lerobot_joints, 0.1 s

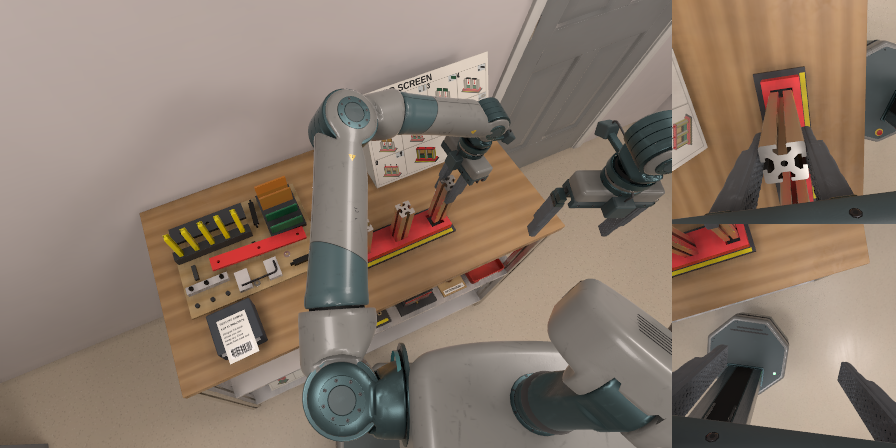R joints 108 47 -74 136 -60 100 -87, 380 -205 378, 0 0 -100, 0 -100 0, 128. L joints 105 4 -113 86 -72 78 10, 588 -30 186, -6 14 -99, -91 -41 0, 40. Torso joints 791. Base. Camera 24 229 1084, 46 3 -89, 1 -100 -3
{"right_j1.pos": 108.4, "right_j2.pos": 47.3, "right_j3.pos": -74.4, "right_j4.pos": 136.1, "right_j5.pos": -60.0, "right_j6.pos": 100.1, "right_j7.pos": -86.6, "right_grip.pos": 100, "left_j1.pos": 104.7, "left_j2.pos": 3.8, "left_j3.pos": -113.3, "left_j4.pos": 85.8, "left_j5.pos": -71.6, "left_j6.pos": 78.2, "left_j7.pos": 9.6, "left_grip.pos": 31, "t1.pos": 790.8, "forward.pos": 0.0, "left.pos": 0.0, "turn_left.pos": 0.0}

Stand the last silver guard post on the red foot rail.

{"right_j1.pos": 108.4, "right_j2.pos": 47.3, "right_j3.pos": -74.4, "right_j4.pos": 136.2, "right_j5.pos": -60.0, "right_j6.pos": 100.1, "right_j7.pos": -86.5, "right_grip.pos": 100, "left_j1.pos": 104.5, "left_j2.pos": 3.8, "left_j3.pos": -113.4, "left_j4.pos": 85.9, "left_j5.pos": -71.8, "left_j6.pos": 77.9, "left_j7.pos": 9.8, "left_grip.pos": 23, "t1.pos": 791.0, "forward.pos": -0.1, "left.pos": 0.0, "turn_left.pos": 0.0}
